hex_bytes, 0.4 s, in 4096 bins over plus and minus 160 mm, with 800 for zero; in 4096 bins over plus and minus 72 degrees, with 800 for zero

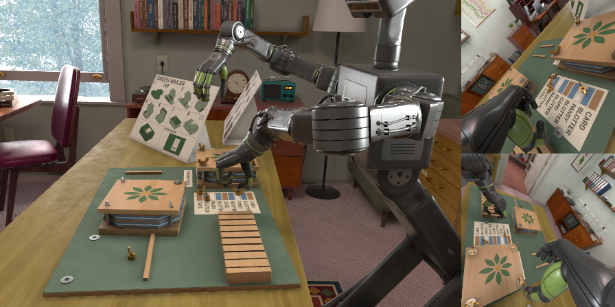R -46 237 1334, 0 100 0, -62 0 -78, 65, tips 15 7 124, 21 87 125, 4 87 125, -13 87 121, -27 90 109. L 15 429 1025, 0 100 1, 94 1 -35, 15, tips 18 -26 106, 17 -68 108, 6 -44 74, -9 -40 66, -21 -39 60. Base. Camera 508, 1 31 95, 100 -2 0

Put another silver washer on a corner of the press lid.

80080080080080080051280080080080080080080080080080080080080080080084A9839F57F67F890ED75800800800800800800800800800800800800800800800800800800
